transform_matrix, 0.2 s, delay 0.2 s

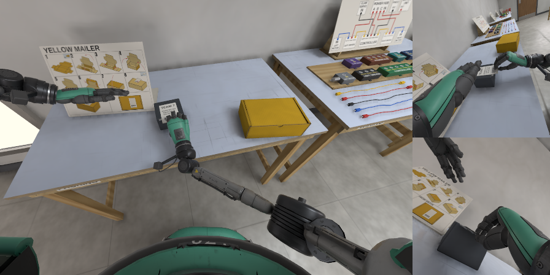R 550 156 860, 86 30 -41, 38 15 91, 0, tips 15 40 124, 21 52 124, 4 52 125, -13 50 122, -28 50 109. L 489 361 941, -8 -39 -92, -70 68 -22, 30, tips 56 -104 74, 27 -144 97, 5 -153 102, -17 -141 102, -40 -123 85. Base. Head 1 48. Camera 115 2 1326, 60 2 -80, 2 -100 0
right matrix: -0.337 0.382 0.860 0.550 0.941 0.146 0.304 0.156 -0.010 0.912 -0.409 0.860; gripper: 0.000; thumb: 0.015 0.040 0.124; index: 0.021 0.052 0.124; middle: 0.004 0.052 0.125; ring: -0.013 0.050 0.122; little: -0.028 0.050 0.109
left matrix: -0.712 -0.697 -0.083 0.489 -0.621 0.681 -0.388 0.361 0.327 -0.225 -0.918 0.941; gripper: 0.030; thumb: 0.056 -0.104 0.074; index: 0.027 -0.144 0.097; middle: 0.005 -0.153 0.102; ring: -0.017 -0.141 0.102; little: -0.040 -0.123 0.085
base: 0.000 0.000 0.000
head: 0.024 0.845

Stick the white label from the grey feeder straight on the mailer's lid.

right matrix: -0.337 0.387 0.858 0.538 0.941 0.143 0.305 0.152 -0.005 0.911 -0.413 0.866; thumb: 0.017 0.056 0.118; index: 0.021 0.046 0.122; middle: 0.005 0.045 0.122; ring: -0.012 0.044 0.120
left gripper: 0.029; thumb: 0.055 -0.104 0.074; index: 0.027 -0.143 0.097; ring: -0.017 -0.144 0.098; little: -0.040 -0.123 0.086
